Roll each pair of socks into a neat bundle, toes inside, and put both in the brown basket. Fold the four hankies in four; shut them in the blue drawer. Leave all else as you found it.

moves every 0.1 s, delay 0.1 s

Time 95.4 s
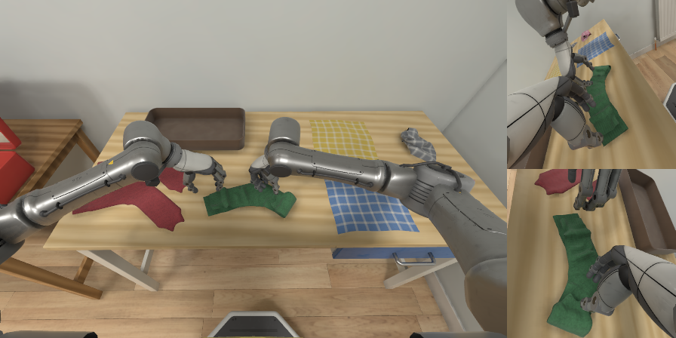C550 R512645350526595481424532557045t514521635i525582636m506582635r488582632e602597310 L463635343500600499404500472052t513483634i525415636m507415635r488415631e371597285 E500550

R518492487510498513500
R518495487509498513500
R515497488509498514500
R513500489509499514500
R513501490510500514500
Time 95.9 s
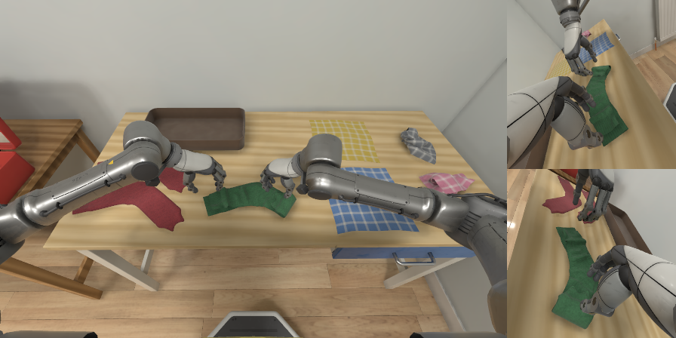C550 R519642344501600500418501557047t513520635i525583636m506583635r488583632e619602290 L463635343500600499404500472052t513483634i525415636m507415635r488415631e371597285 E500550

R512501491510500514500
R511502491509500514500
R510503492509500514500
R510504493509500513500
R508504494508500511500
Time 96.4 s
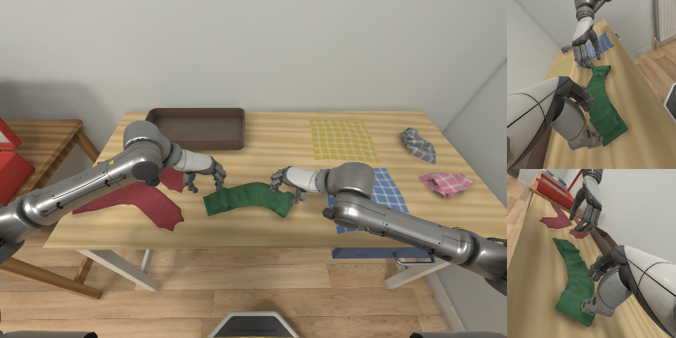C550 R523642341475595517421470554047t513520635i525583636m506583635r488583632e629608268 L463635344500600500404500472052t513483634i525415636m507415635r488415631e370597285 E500550

R505504495506500509500
R503502497
R501501499501500501500
hold
hold
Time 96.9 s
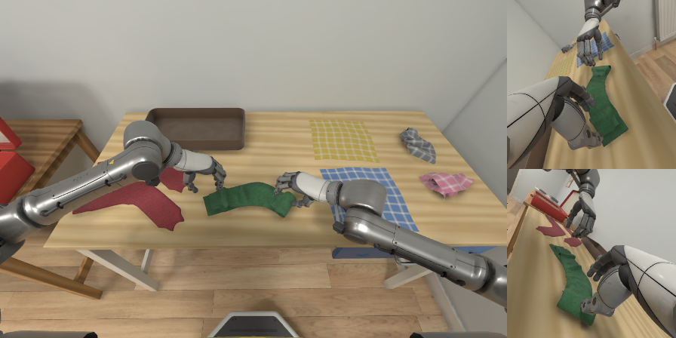C550 R525644340465591524425458551047t513520635i525583636m506583635r488583632e630610261 L463635344500600499404500472052t513483634i525415636m507415635r488415631e371597285 E500550

R500499498
hold
R501500498501500501500t501505500i500496500m500497500r500496500
R503502498501500502500i500495500m500495500r500495500
R505505497502500503500i500499500m500499500
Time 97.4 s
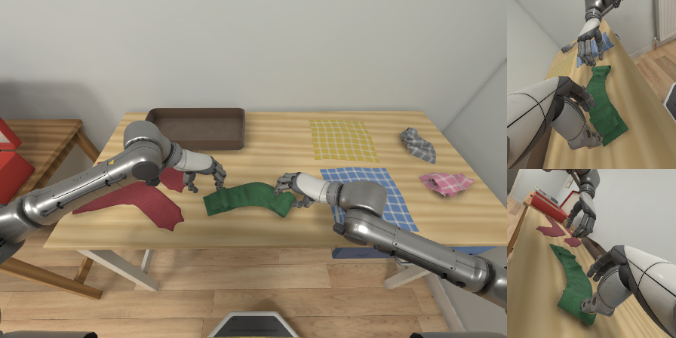C550 R526644340464590524426457551041t514523635i525580636m506580635r488580632e630610260 L463635344500600500404500472052t513483634i525415636m507415635r488415631e371597285 E500550

R507508496503500504500t501507498i500497499m500498499
R507510496504499505500t500500499i500498500m500498500r500499500
R506511496504499506500t500499500
R504512497504500505500
R502513498502500503500
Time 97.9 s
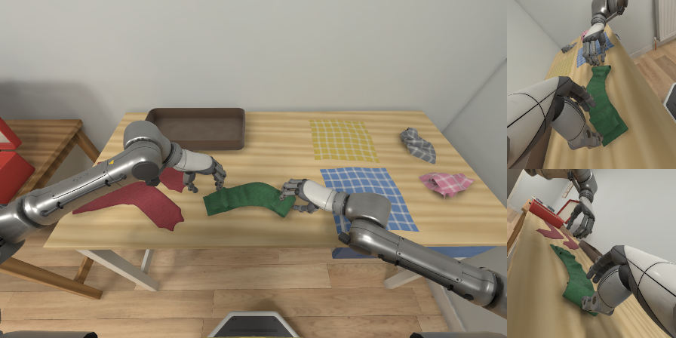C550 R528649339456585530430447547036t514525634i525577636m506577635r488578631e632611253 L463635344500600500404500472052t513483634i525415636m507415635r488415631e370597285 E500550

R500512499501500502500
R499508500
R499505500
hold
hold
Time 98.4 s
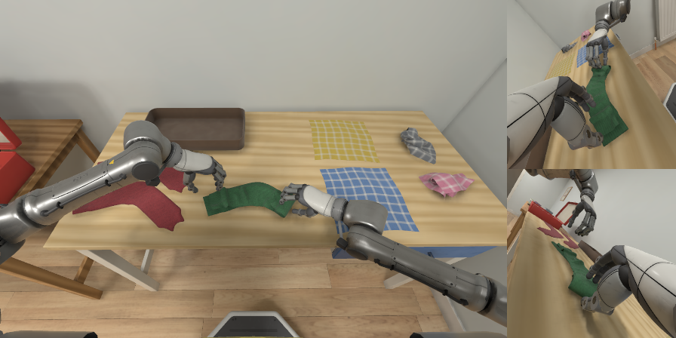C550 R528654339454584531431445546037t514524634i525577636m506577635r488578631e631612252 L463635344500600500404500472052t513483634i525415636m507415635r488415631e371597285 E500550

hold
hold
hold
R499499500
hold
R499499499
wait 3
R500500499t500501500i500498500m500498500r500498500
R500501499t501504500i500495500m500495500r500495500
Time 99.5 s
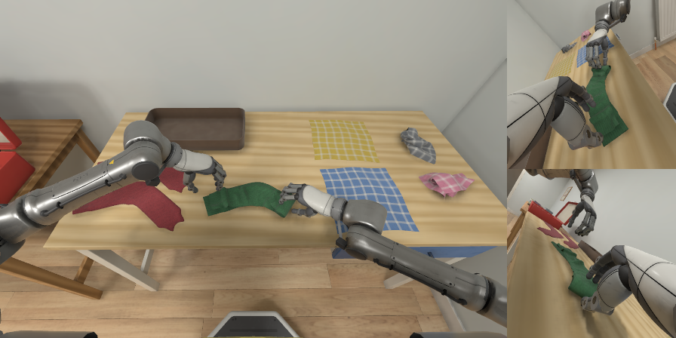C550 R528654339454584531431445547036t514524634i525577636m506577635r488578631e630613252 L463635344500600500404500472052t513483634i525415636m507415635r488415631e371597285 E500550

R500501499t501505500i500494500m500495500r500495500
R500501499i500494500m500495500r500495500
R500501499t501504500i500494500m500495500r500495500
R500501499t501504500i500494500m500495500r500495500
R500501500i500494500m500495500r500494500
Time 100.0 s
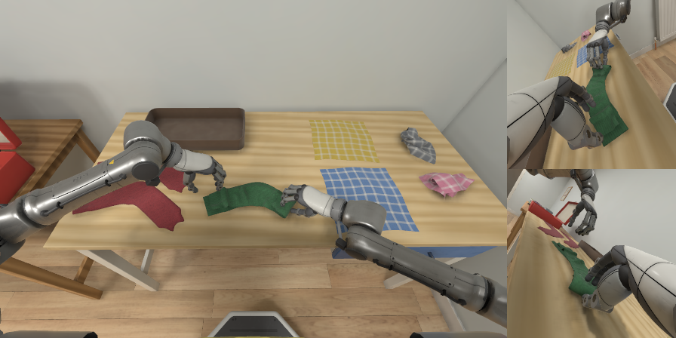C550 R528655339454584530431445547022t515530634i525568636m506569635r489570632e630613252 L463635344500600500404500472052t513483634i525415636m507415635r488415631e371597285 E500550

R500501500t501504500i500494500m500495500r500494500
R500501499t501504500i500494500m500495500r500494500
R500501499t501504500i500494500m500495500r500494500
R500501499t501504500i500493500m500495500r500494500
R500501499t501504500i500493499m500494499r500494500
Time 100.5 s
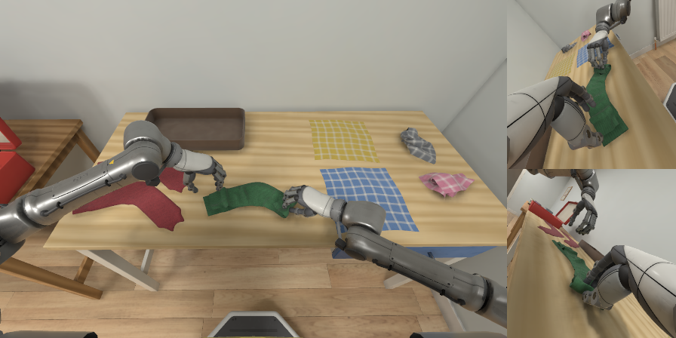C550 R528656339454584531431445547009t516536634i525560636m506562636r489561632e630613252 L463635344500600500404500472052t513483634i525415636m507415635r488415631e371597285 E500550

R500501499t501505500i500492498m500494499r500494500
R500501499t501505500m500494500r500494499
Rt501506500m500495500r500495499
Rt500501500i499499500m500494500
Rt501507498i498496499m500497498
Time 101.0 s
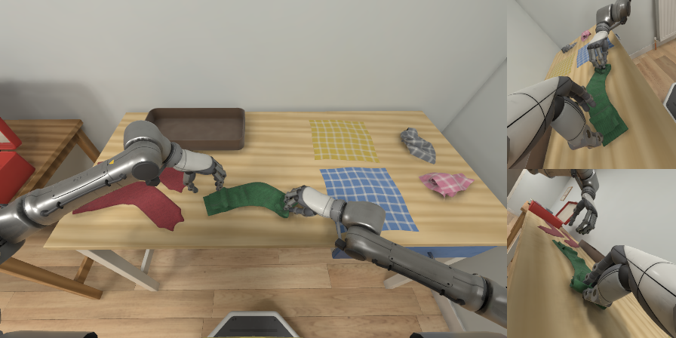C550 R528656339454583531431445546002t516538635i526555636m507557637r488553631e630613253 L463635344500600500404500472052t513483634i525415636m507415635r488415631e371597286 E500550

Rt502513496i497492497m500495497
Rt502518494i497489496m499494496
R499501499t502519494i497489496
Rt502518494
Rt502518494
Rt502518494
Rt502518494
Rt502518494
Rt502518494
Rt502518494
R499498500498500497500t502518494
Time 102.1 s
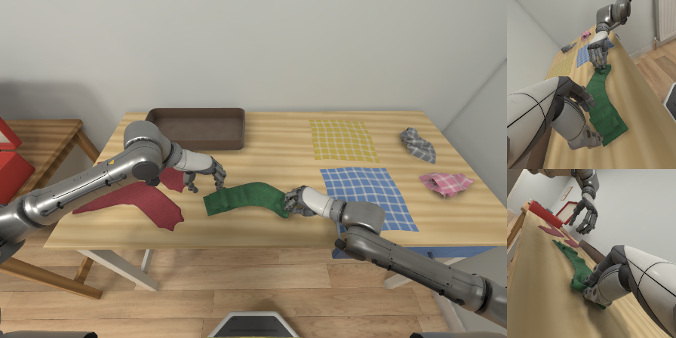C550 R528656339454584531431445546000t517540635i525555636m506556636r489552631e630613253 L463635344500600500404500472052t513483634i525415636m507415635r488415631e371597285 E500550

R498496500496499494500t502518494
R497493501494499490500t502518494
R495490502492499487500t502518494
R495488503490499486500t502518494
R494488503490499485500t502518494
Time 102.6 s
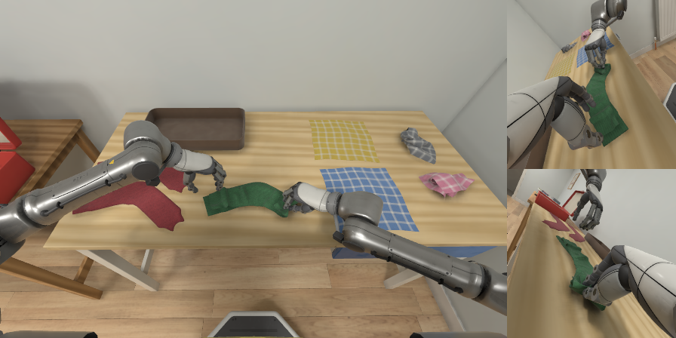C550 R527653340468593521422462550000t517539635i525555636m506556636r489552631e630609264 L463635344500600500404499472052t513483634i525415636m507415635r488415631e370597285 E500550

R494489502491498485500t502518494
R494490502491498486500t502518494
R494491503491498486500t502518494
R493491503491498485500t502518494
R492491503491498485500t502518494
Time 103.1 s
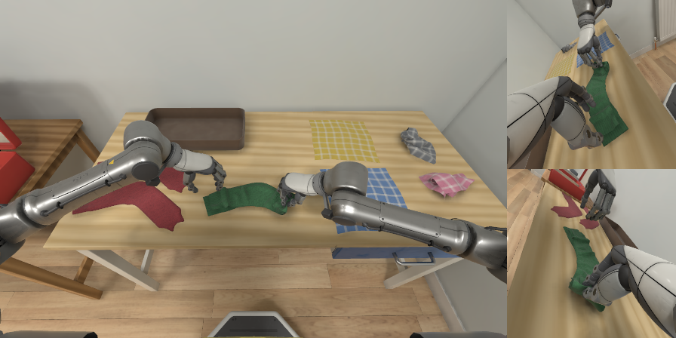C550 R525649341495600503415494552000t517539635i525554636m506555636r489552631e625600286 L463635344500600500404499472052t513483634i525415636m507415635r488415631e371597285 E500550

R491491504492498485500t502518494
R491492504492498485500t502518494
R490492504491498485500t502518494
R489493504491498485500t502518494
R489495504492497485500t502518494
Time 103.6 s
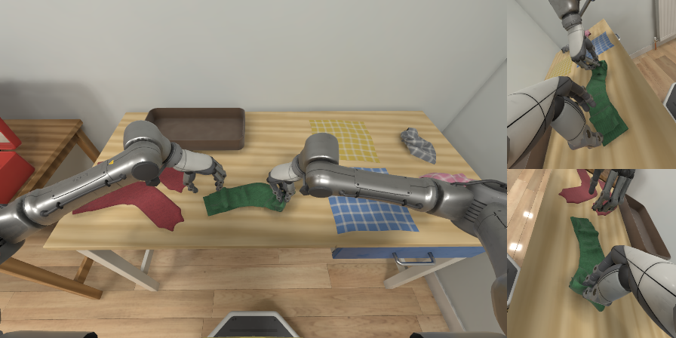C550 R521645342523596487416527547000t517539635i525554636m506555636r489552631e611591307 L463635343500600500404499472052t513483634i525415636m507415635r488415631e371597285 E500550

R490498504492497486500t502518494
R490499505493498486500t502518494
R489500505493497485500t502518494
R488501505493497485500t502518494
R487502505493497485500t502518494
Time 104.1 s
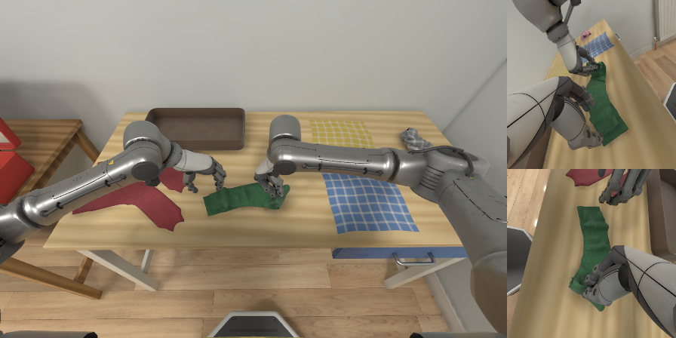C550 R517644345550583476425556536000t517539635i525554636m506555636r489552631e591585321 L463635343500600500404499472052t513483634i525415636m507415635r488415631e371597285 E500550

R488503505494497485500t502518494
R490503504495497488500t502518494
R492502502496498491500t502518494
Rt502518494
R500500499500500499500t502518494
